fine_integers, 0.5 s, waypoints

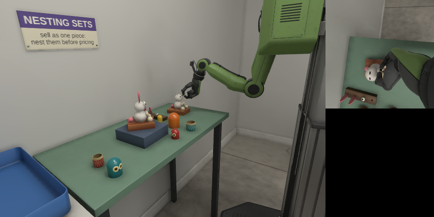R 514 -162 103, 68 45 -58, -21 -63 -75, 3, tips 18 34 106, 18 58 107, 6 45 62, -10 43 56. Base. Camera 127 886 376, 43 -85 -29, -90 -44 -5
51367,-16244,10284,-22076,6421,-7698,305,1763,3370,10601,1832,5833,10750,628,4517,6220,-991,4282,5575,0,0,0

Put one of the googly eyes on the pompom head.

51528,-16170,10159,-22097,6417,-7710,0,1782,3987,10318,1943,5197,10446,629,4479,6299,-989,4286,5567,-1,0,-1
